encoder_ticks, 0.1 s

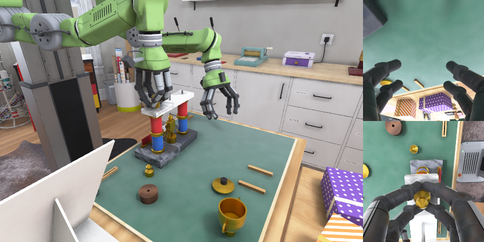R joints -15 7 64 40 57 -144 -108, 553 -70 206, -1 0 -100, -100 0 1, 0, tips 18 -9 146, 18 6 145, -18 7 146, -18 -5 146. L joints 1 7 54 34 37 -85 -96, 669 151 113, 38 -20 -90, 48 88 0, 68, tips 18 42 146, 18 -42 146, -18 -42 147, -18 42 146. Torso joints 824. Base. Camera 935 -497 424, -50 74 -45, 83 56 -1
1875,2122,2782,2499,2695,410,821,0,18,-9,146,18,6,145,-18,7,146,-18,-5,146,2054,2123,2663,2431,2473,1080,956,68,18,42,146,18,-42,146,-18,-42,147,-18,42,146,824,0,0,2048

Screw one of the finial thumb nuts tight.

1877,2110,2841,2428,2660,458,1102,0,18,-1,143,18,-6,140,-18,-6,140,-18,6,140,2054,2122,2663,2431,2472,1080,956,68,18,42,146,18,-42,146,-18,-42,147,-18,42,147,824,0,0,2048
